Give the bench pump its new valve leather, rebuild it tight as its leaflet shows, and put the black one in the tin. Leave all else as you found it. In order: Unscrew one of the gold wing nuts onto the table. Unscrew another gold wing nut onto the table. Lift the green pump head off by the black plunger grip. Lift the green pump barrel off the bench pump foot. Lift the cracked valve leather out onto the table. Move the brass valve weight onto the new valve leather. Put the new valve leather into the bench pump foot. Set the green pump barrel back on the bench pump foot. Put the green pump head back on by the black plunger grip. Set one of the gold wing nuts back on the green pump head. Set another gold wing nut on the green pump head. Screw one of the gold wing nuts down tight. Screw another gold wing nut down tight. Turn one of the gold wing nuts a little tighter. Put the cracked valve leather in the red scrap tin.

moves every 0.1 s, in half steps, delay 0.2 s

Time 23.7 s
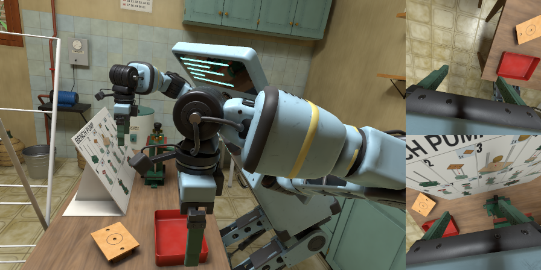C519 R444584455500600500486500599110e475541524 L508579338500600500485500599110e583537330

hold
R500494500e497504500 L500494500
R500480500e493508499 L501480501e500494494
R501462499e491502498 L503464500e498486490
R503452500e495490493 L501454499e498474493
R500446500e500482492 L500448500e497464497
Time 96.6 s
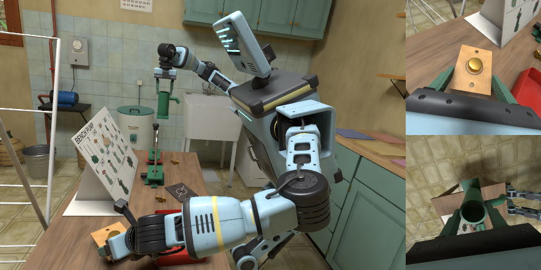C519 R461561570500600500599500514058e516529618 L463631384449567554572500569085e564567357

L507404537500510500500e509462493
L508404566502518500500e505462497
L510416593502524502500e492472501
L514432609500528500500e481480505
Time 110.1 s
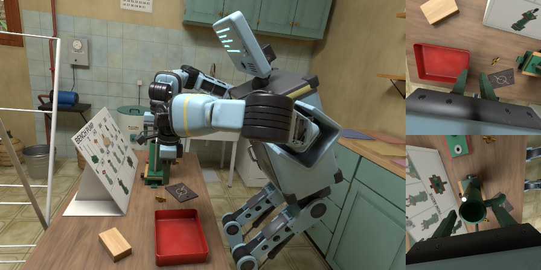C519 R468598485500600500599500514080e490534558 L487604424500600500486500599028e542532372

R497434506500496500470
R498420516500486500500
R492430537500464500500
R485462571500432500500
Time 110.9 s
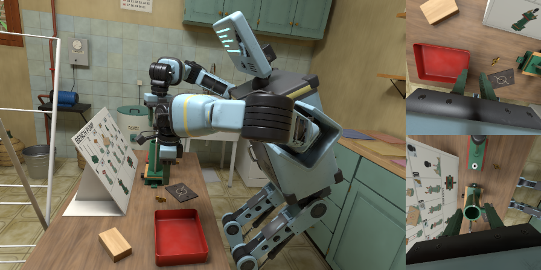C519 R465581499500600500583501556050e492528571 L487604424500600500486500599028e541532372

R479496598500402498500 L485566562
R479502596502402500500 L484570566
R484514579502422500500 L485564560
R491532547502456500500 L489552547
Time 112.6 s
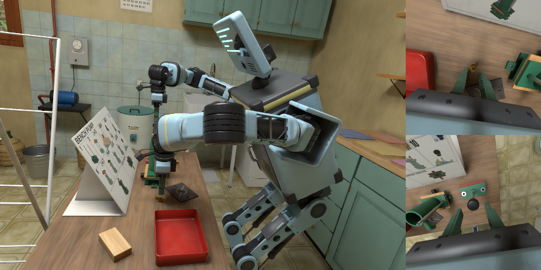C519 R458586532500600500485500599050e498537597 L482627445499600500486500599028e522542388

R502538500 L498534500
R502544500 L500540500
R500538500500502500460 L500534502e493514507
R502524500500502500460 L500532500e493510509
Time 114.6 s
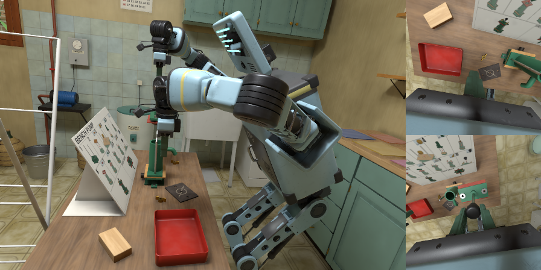C519 R462541514500600500486500599030e499516577 L483583431500600500486500599000e538524378

R521494402e503492415 L501488494
R520498410e506492420
R516496423e510494431
R509496457e508496459
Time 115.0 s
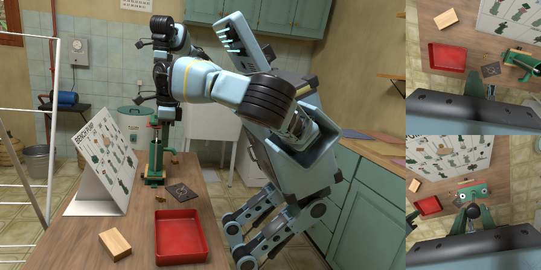C519 R466539493500600500486500599030e499513559 L484576428500600500486500599000e541524376

R504496486
hold
hold
hold
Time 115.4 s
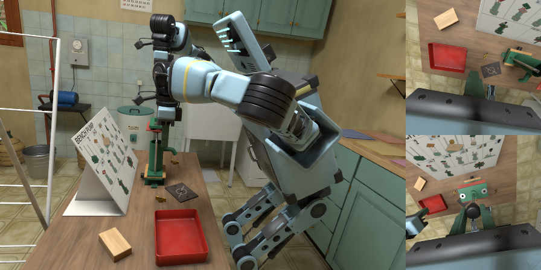C519 R468539485500600500486500599030e500512549 L484576428500600500486500599000e541524376

hold
L502500500
R502496500
L502500500
hold
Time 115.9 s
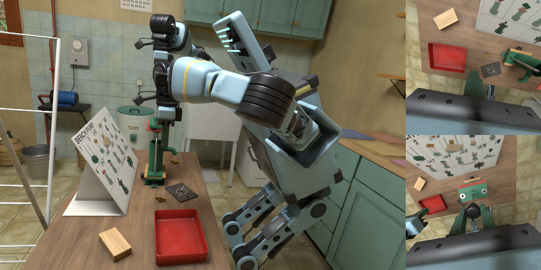C519 R468539485500600500486500599030e500512549 L484576428500600500486500599000e541524376

R502494500
hold
R502504500
R504520499
R504532499500498500500
R504532499
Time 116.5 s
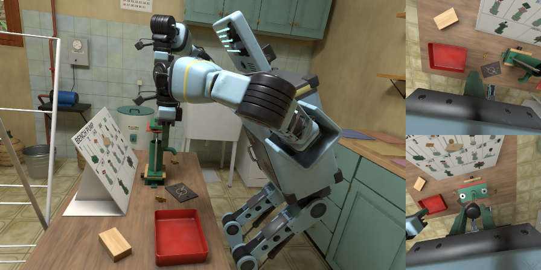C519 R468541485500600500486500599030e500513550 L484576428500600500486500599000e541524376

R502526500
R502524500
R500526500
R500526500
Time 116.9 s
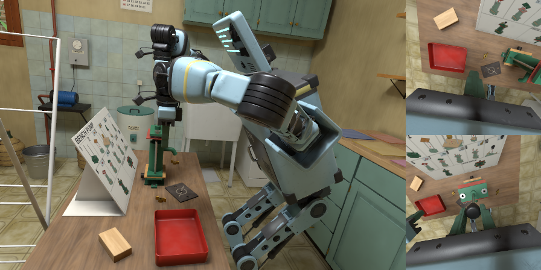C519 R468548485500600500485500599030e498516552 L484576428500600500486500599000e541524376

R500520500
R500520498
hold
hold
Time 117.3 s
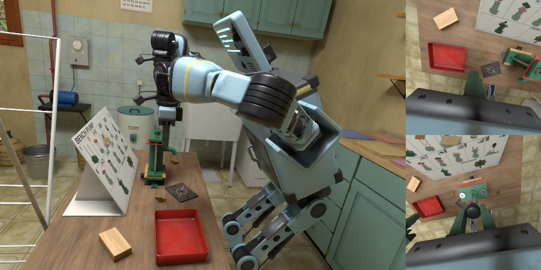C519 R469553485500600500485500599030e496518554 L484576428500600500486500599000e541524376

hold
hold
hold
R500510500
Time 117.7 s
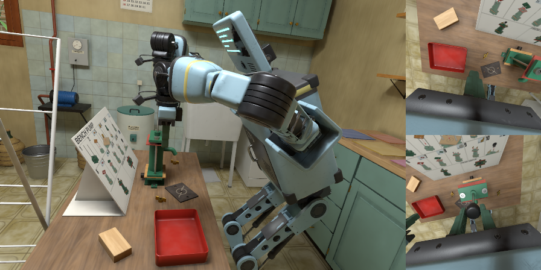C519 R469554485500600500485500599030e496519554 L484576428500600500486500599000e541524376

R502526500
R500542500
R500550500e491518509
R500564500e490524513
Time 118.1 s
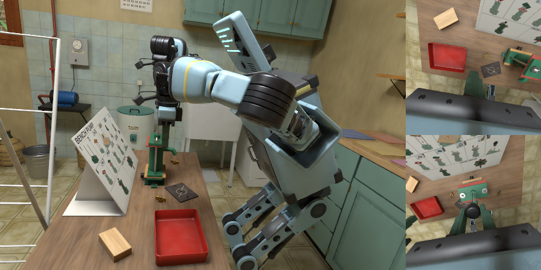C519 R469558485500600500485500599030e495520555 L484576428500600500486500599000e541524376

R500572502e486532512
R498566502e488528510
R498554500
R500538500
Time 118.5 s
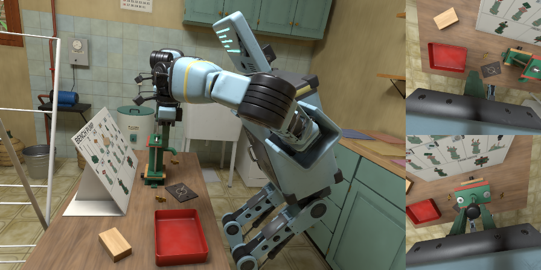C519 R468572485500600500485500599030e493526557 L484576428500600500486500599000e541524376

R500528500
R500514500
hold
hold
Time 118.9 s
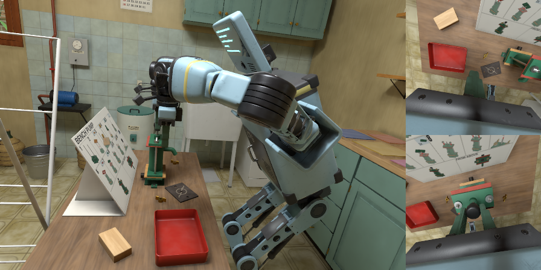C519 R468580485500600500485500599030e491530558 L484576428500600500486500599000e541524376

R500502500500500500520 L497524520500500500528
R500498500 L493552544
R500472502 L491578561500500500500
R503446509 L490592567e452522535
R513454546 L492604555
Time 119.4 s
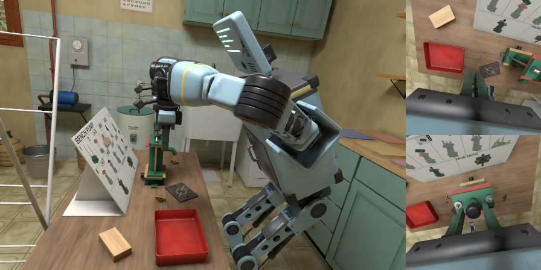C519 R468580485500600500485500599049e491530558 L484581432500600500486500599013e538525378

R523478588 L494612542
R527498615 L496620524
R530512620500500500478e522506621 L499620510e472552510
R533534614e527516615 L500606502e479546507
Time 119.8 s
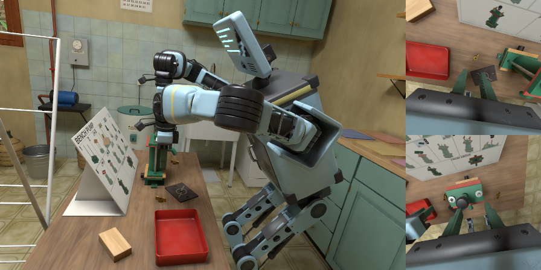C519 R471571494500600500485500599050e493526568 L482603444500600500486500599028e528533384

R533556602 L500582500e485540508
R529584577 L500546500e491522505
R524604554
R520616529
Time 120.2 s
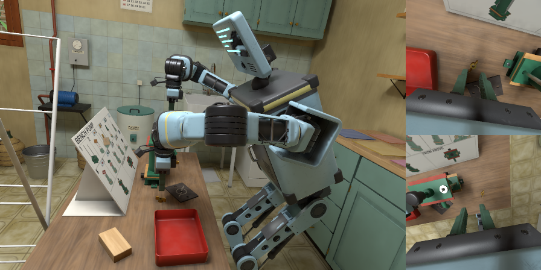C519 R478578518499600499485501599028e498530593 L482626445500600500486500599028e523543386

R516622515
R515624508e493552507
R513620508
R513606506
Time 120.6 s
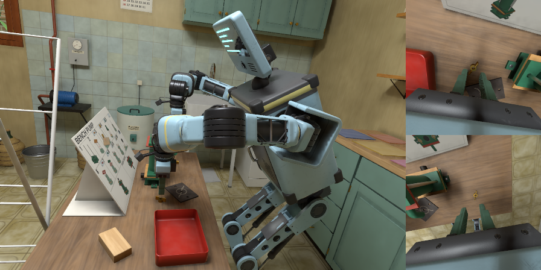C519 R482602526500600500485500599028e499543601 L482627445500600500486500599028e523544387

R511586506
R506548503
R502516500
R500500500500500500500
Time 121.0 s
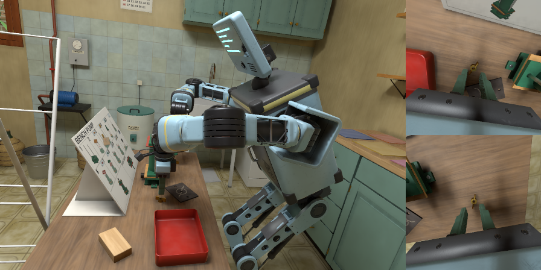C519 R485623528500600500485500599028e498553602 L482627445500600500486500599028e523544387

hold
R500498500 L500504500
L500518500
L500534500
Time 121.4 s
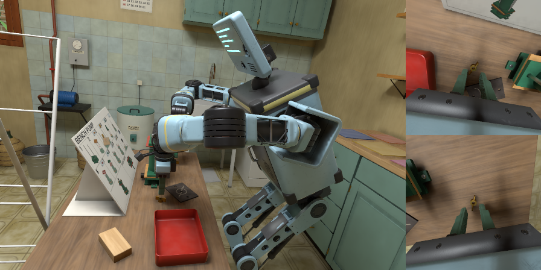C519 R485627528500600500485500599028e498554602 L482627445500600500486500599028e523544387

L500538500
L500534500
L500530500
L500528500500500500472
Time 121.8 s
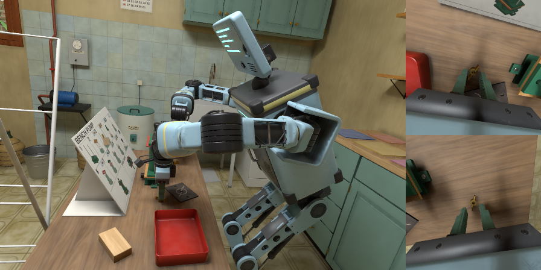C519 R485627528500600500485500599028e498554602 L482634445500600500486500599028e522547387

L500518500
hold
hold
L500498502
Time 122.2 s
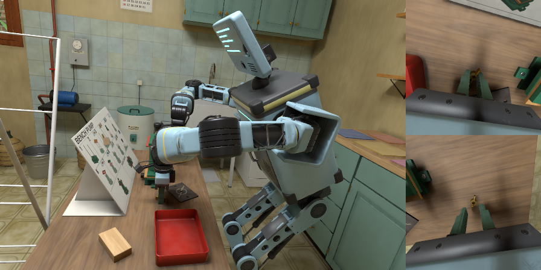C519 R485627528500600500485500599028e498554602 L482638445500600500486500599016e521550388

L500472502
L498438502e509462493
Re500500500 L498406502e513446492
L498386502e517440492
L495378503e516440498
